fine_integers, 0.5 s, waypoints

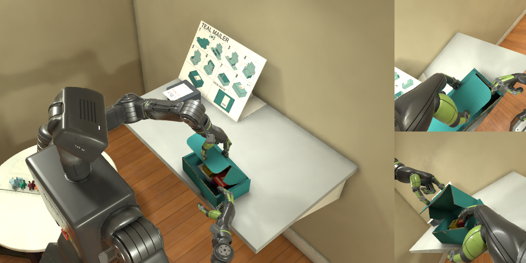R 404 -70 877, 8 98 -16, 98 -5 18, 75, tips 15 2 124, 24 91 125, 6 92 125, -9 40 66, -22 39 59. L 473 1 987, -19 5 -98, -95 26 20, 65, tips 15 -19 124, 24 -101 126, 6 -97 125, -10 -40 66, -21 -39 59. Base. Camera -168 -710 2047, 45 55 -70, 77 -64 -1
40422,-6992,87695,-12987,-14342,-13007,7482,1501,179,12417,2394,9135,12517,627,9188,12474,-949,4032,6552,-2169,3896,5923,47255,145,98747,18293,-23918,-2410,6523,1516,-1893,12435,2356,-10100,12587,602,-9731,12525,-974,-4027,6583,-2099,-3911,5935,0,0,0

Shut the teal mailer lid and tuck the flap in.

40401,-7081,86987,-13161,-14118,-12768,7294,1499,156,12391,2390,9165,12586,43,8829,12543,-950,4018,6513,-2155,3889,5919,47954,-72,98597,18276,-23914,-2422,5452,1523,-2240,12350,2361,-9642,12639,604,-9295,12498,-970,-4124,6269,-2112,-4014,5653,2,9,1
